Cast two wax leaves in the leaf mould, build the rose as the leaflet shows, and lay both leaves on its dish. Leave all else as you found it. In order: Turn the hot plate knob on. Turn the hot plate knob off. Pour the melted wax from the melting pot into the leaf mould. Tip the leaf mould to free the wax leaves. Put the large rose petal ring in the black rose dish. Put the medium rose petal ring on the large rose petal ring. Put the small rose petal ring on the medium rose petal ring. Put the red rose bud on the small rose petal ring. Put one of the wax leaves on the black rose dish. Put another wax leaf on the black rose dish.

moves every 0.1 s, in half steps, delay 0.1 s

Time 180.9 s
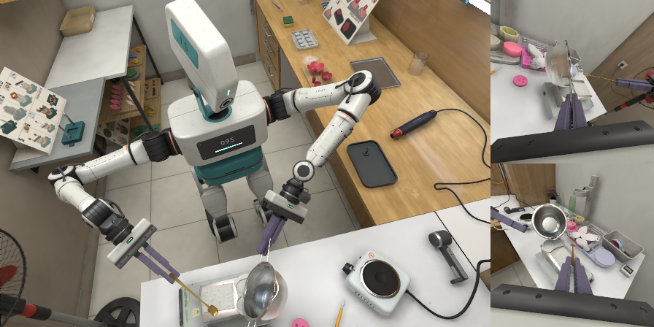C553 R433690298566558452441500419008e332674374 L491700317448546428424436513003e573639416

hold
hold
L502502499496500493500e498500497
L501506497496500486500e490494492
L501510494495500477500e482486488
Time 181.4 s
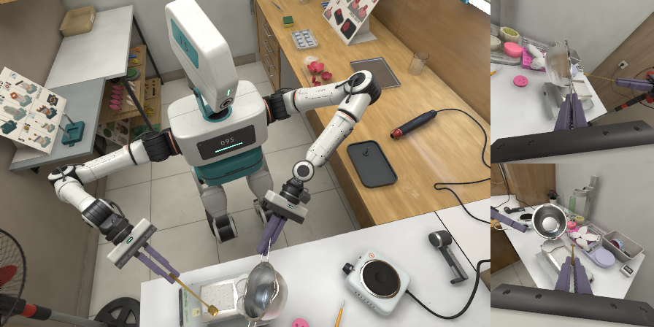C553 R433690298566558452441500419008e332674374 L491701317450547427422439514003e572638415

L502512492492500469500e475482483
L498510494493500471500e479488482
L498506497495500477500e487498484
L499502498496502486500e496504491
L498500501497502492500e501508494
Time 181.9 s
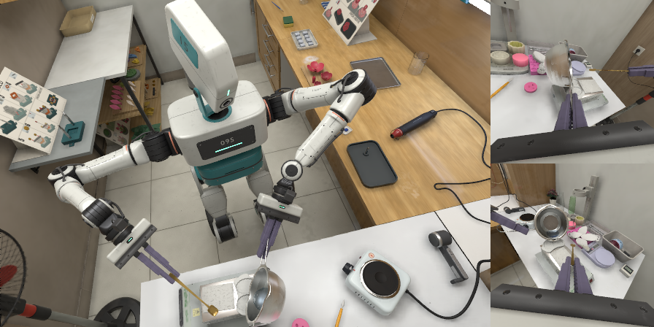C553 R433690298566558452441500419008e332673374 L491703315462554425410459516003e567635411

L498500501497500495500
L497498499497500495500
L497496499498500497500
L498496501497500495500
L498498501498500494500
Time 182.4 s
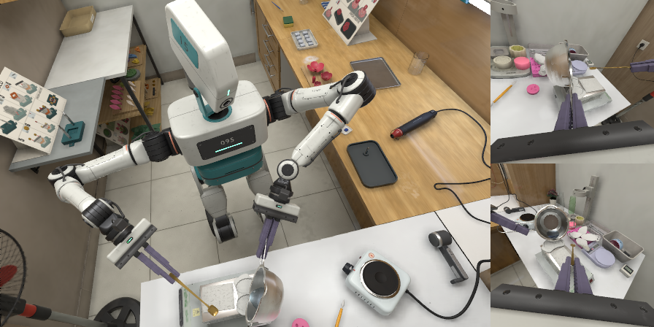C553 R433690298566558452441500419008e332673374 L490703315465555425408464516003e566635410

L498498501498500494500
L500496500497500495500
L498496501497500495500
L497498499497500495500
L497498499497500495500
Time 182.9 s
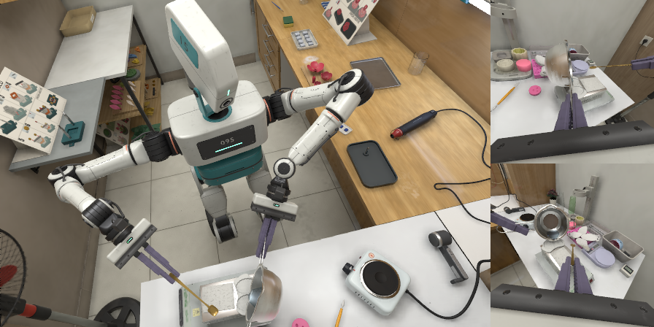C553 R433690298566558452441500419008e332673374 L490703316468556424406469517003e564633410

L498498501500500496500
L500496500500500496500
L500498500498500497500
L500498500496500498500
hold
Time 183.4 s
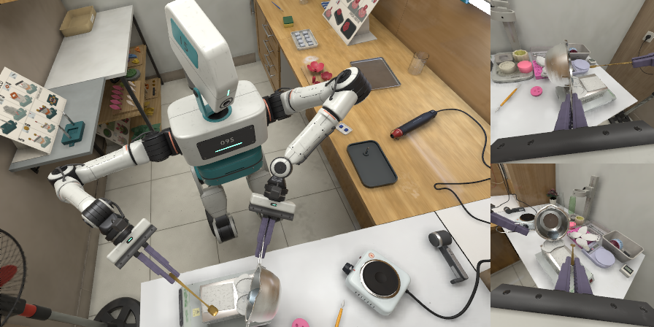C553 R433690298566558452441500419008e332673374 L489703316470557424405473517003e562631410

hold
hold
hold
hold
hold
